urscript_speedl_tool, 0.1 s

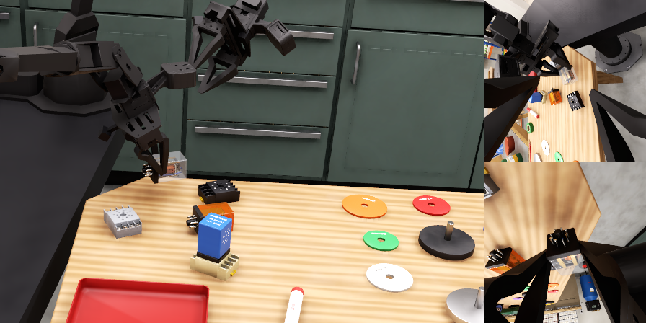R -90 583 1132, 40 90 17, -40 0 92, 34. L -35 474 1234, -44 67 -60, 27 73 62, 66. Camera 640, 3 45 89, 100 -7 0

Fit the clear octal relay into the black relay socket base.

speedl(in_tool([-0.109, -0.011, -0.068, -0.04, -0.39, 0.31]), a=5) # right
rq_move(139) # right
speedl(in_tool([-0.081, -0.008, -0.005, 0.51, -0.21, 0.24]), a=5) # left
rq_move(12) # left
